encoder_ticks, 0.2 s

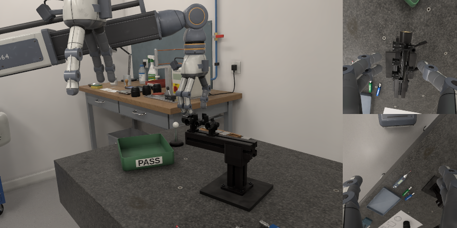R joints -22 115 132 0 -115 -69, 517 14 351, 0 0 -100, 0 100 0, 126, tips 0 -75 146, 12 74 147, -12 74 147. L joints 14 100 247 0 -100 -138, 686 332 229, -1 0 -100, 56 83 -1, 60, tips 0 39 146, 12 -38 147, -12 -38 147. Torso joints 705. Camera 721 -466 404, -13 96 -24, 99 12 -4
1803,3354,132,2048,741,1268,126,0,-75,146,12,74,147,-12,74,147,2211,3180,247,2049,910,474,60,0,39,146,12,-38,147,-12,-38,147,705

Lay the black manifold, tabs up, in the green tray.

1803,3354,132,2048,741,1268,126,0,-75,146,12,74,147,-12,74,147,2209,3160,242,2046,934,475,49,0,32,145,12,-32,146,-12,-32,146,705
